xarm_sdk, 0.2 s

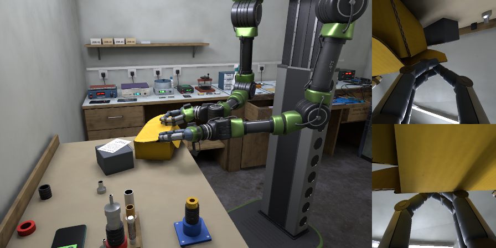R 534 -215 122, 95 -25 -19, 21 96 -21, 0, tips 0 -8 145, 12 0 145, -12 2 146. L 613 -55 114, 78 -60 -17, 62 73 29, 0, tips 0 7 145, 12 0 145, -12 0 144. Base. Camera 980 751 485, -47 -81 -34, -86 50 0
right.set_servo_cartesian([533.9, -214.8, 122.1, -132.5, 73.7, -146.0])
right.set_gripper_position(0)
right.move_thumb(0.0, -7.7, 145.2)
right.move_index(11.5, -0.2, 145.0)
right.move_middle(-11.5, 1.9, 146.0)
left.set_servo_cartesian([612.9, -54.5, 114.2, 119.7, 70.4, 80.6])
left.set_gripper_position(0)
left.move_thumb(0.0, 6.5, 145.0)
left.move_index(11.5, 0.3, 145.2)
left.move_middle(-11.5, -0.1, 144.4)
base.move(0.0, 0.0, 0.0)

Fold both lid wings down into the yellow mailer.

right.set_servo_cartesian([531.5, -217.5, 110.8, -127.9, 72.8, -141.6])
right.set_gripper_position(1)
right.move_thumb(0.0, -6.0, 144.2)
right.move_index(11.5, 2.4, 145.8)
right.move_middle(-11.5, 1.6, 145.9)
left.set_servo_cartesian([613.6, -52.1, 111.5, 128.3, 73.1, 89.8])
left.set_gripper_position(66)
left.move_thumb(0.0, 19.5, 145.0)
left.move_index(11.5, -16.7, 146.2)
left.move_middle(-11.5, -18.1, 146.4)
base.move(0.1, -0.1, 0.0)
